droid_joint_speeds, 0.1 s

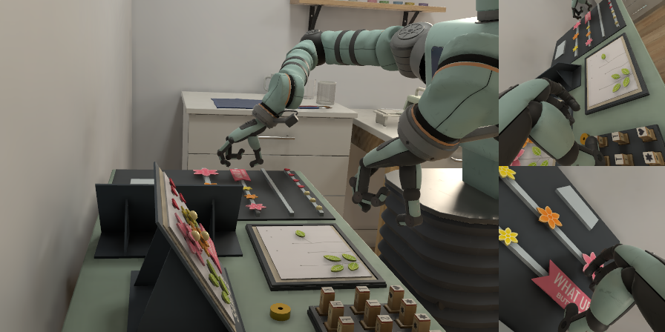R joints 67 77 -74 127 58 -75 103, 479 -237 833, 0 0 -100, 100 0 0, 28, tips 13 12 91, 13 67 91, 5 36 62. L joints 62 114 -67 119 150 -50 -47, 398 359 935, 0 0 -100, -47 88 0, 25, tips 13 -13 91, 13 -65 92, 6 -36 63. Torso joints 196. Base. Camera 658 920 1152, -17 -95 -26, -99 16 5

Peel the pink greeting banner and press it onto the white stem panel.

[-0.12, -0.08, -0.03, -0.10, -0.18, 0.07, 0.01, 0.66, 0.000, 0.000, 0.000, 0.000, 0.000, 0.000, 0.000, 0.000, 0.000, 0.00, 0.00, 0.00, 0.00, 0.00, 0.00, -0.01, 0.68, 0.000, 0.000, 0.000, 0.000, 0.000, 0.000, 0.000, 0.000, 0.000, 0.000, 0.000, 0.000, 0.00]
